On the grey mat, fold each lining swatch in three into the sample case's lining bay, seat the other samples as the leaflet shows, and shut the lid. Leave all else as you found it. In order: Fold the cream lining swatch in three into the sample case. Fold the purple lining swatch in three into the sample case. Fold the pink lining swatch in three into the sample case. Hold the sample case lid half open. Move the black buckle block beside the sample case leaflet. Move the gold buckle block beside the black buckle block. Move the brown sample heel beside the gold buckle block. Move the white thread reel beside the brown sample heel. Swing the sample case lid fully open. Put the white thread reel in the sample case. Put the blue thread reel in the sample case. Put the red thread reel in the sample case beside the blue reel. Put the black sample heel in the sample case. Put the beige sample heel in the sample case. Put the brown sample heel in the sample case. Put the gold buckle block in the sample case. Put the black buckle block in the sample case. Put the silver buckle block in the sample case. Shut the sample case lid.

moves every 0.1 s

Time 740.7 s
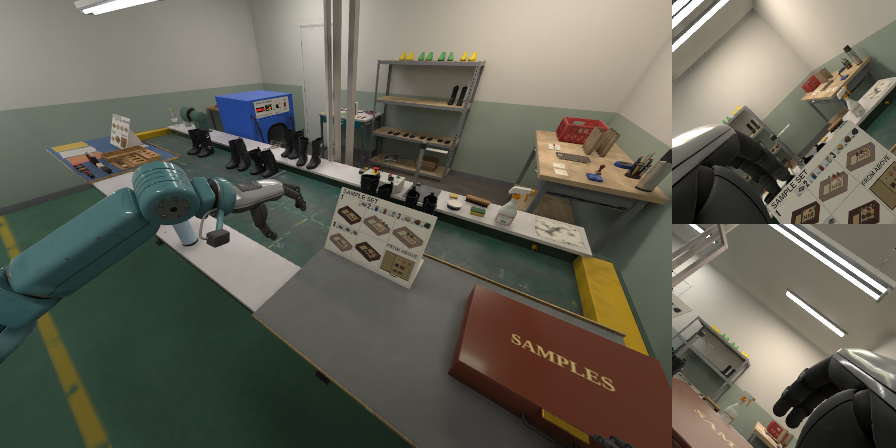C537 R620643267527562574521421558047t515516625i521578626m504578625e595579174 L474572350528591531438542434076t515499624i521407626m504408625e390566281 E500537

R496474496495499502500t500494500i500506500m500506500e463491476 Lt500507500i500493500m500493500
R498475496494499502500t500499500i500501500m500501500e444501477 Lt500502500i500498500m500498500
R501476494494500502500t500494500i500507500m500506500e448503485 Lt500507500i500493500m500493500
R501478495495501502500t500498500i500502500m500501500e459501491 Lt500503500i500498500m500497500
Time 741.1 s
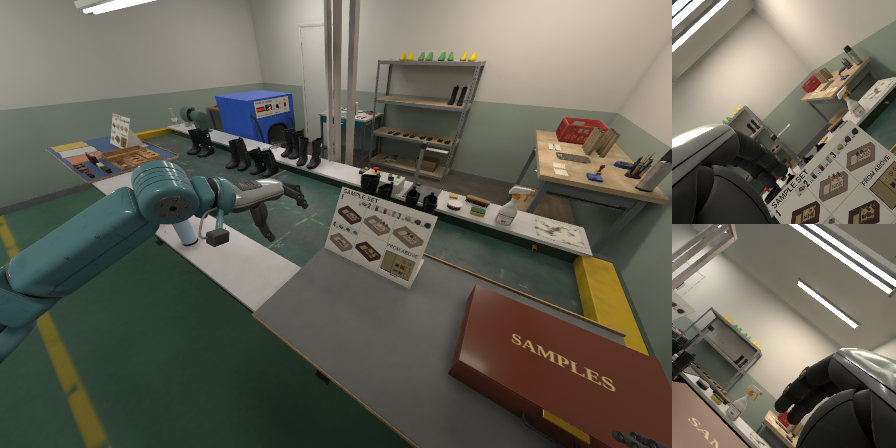C537 R619632264525569568523427565056t515512625i521583626m504582626e577576165 L474571350528591531438542434089t515505624i521401626m504402626e390566281 E500537

R501480497495501502500t501493500i500506500m500507500e468501495 Lt500507499i500494499m500492500
R500480498496500502500t501498500i500501500m500502500e475500497 Lt500503500i500498500m500497500
R500482499496500502500t500493500i500507500m500507500e482500498 Lt501506499i500494499m500494500
R500485499497500501500t500489500i500511500m500510500e487500499
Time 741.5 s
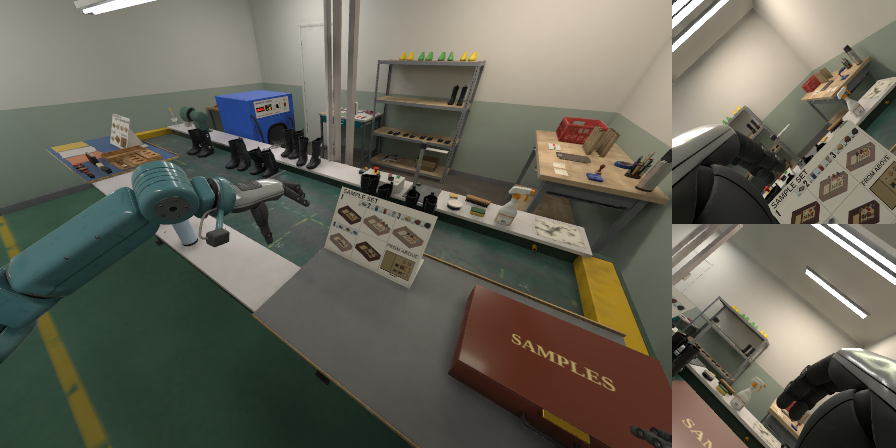C537 R619624263524574563526433569067t515506625i521588626m504588626e566576163 L474572350528591531438542434096t515511624i521396625m504396626e390566281 E500537

R500491499t500484500i500516500m500515500e492500500
R500497500t500484498i500515498m500516499e497500500 Lt500501500
Re500501501
Rm500506500
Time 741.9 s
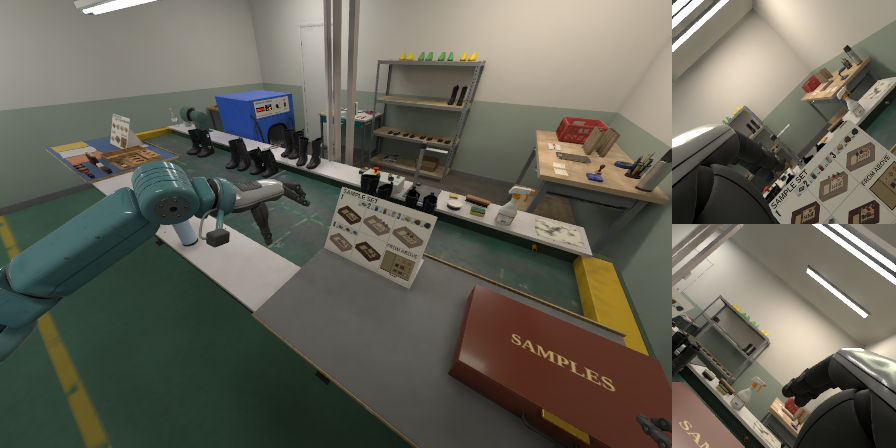C537 R619622263524574563526433569096t515489623i521602625m504605625e564576163 L474572350528591531438542434096t515512623i521396625m504394626e390566281 E500537

hold
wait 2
R500500500499500500500
hold
hold
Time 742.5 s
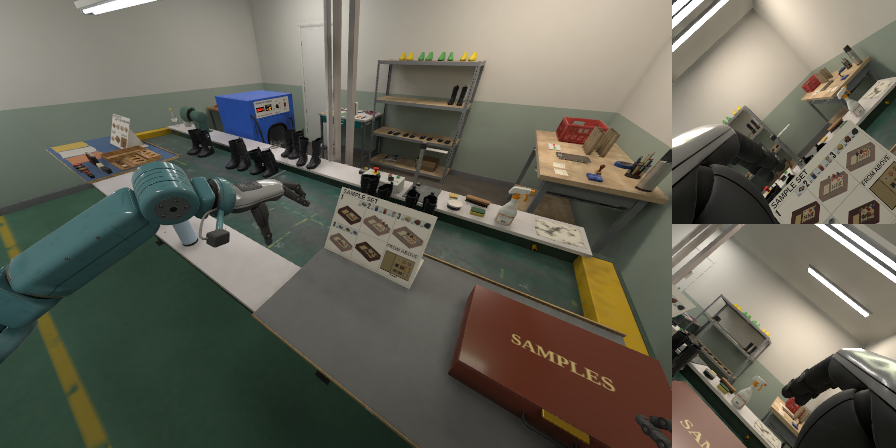C537 R619623263524575562526433570096t515488623i521601626m504607626e564576163 L474572350528591531438542434096t515512623i521396625m504394626e390566281 E500537

hold
hold
hold
hold
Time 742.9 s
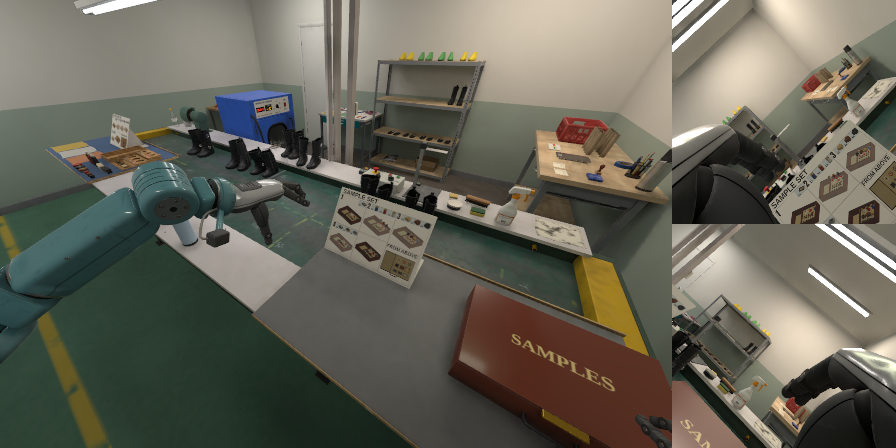C537 R619623263524575562526433570096t515488623i521601626m504607626e564576163 L474572350528591531438542434096t515512623i521396625m504394626e390566281 E500537

hold
hold
hold
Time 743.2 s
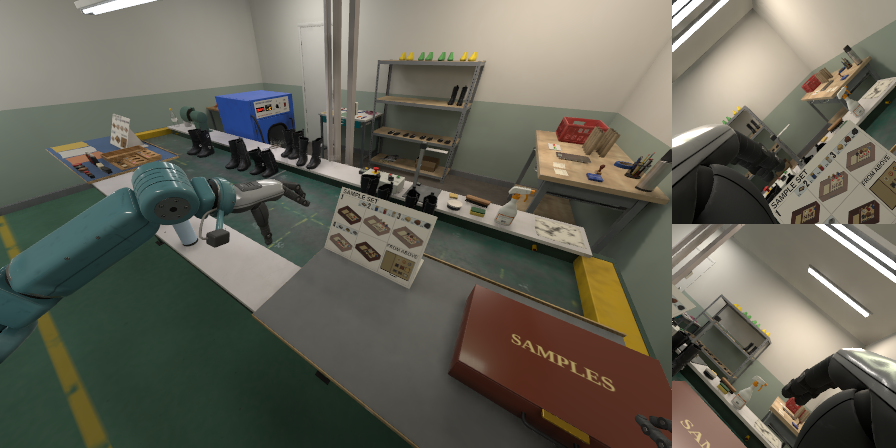C537 R619623263524575562526433570096t515488623i521601626m504607626e564576163 L474572350528591531438542434096t515512623i521396625m504394626e390566281 E500537

hold
hold
hold
hold
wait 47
done
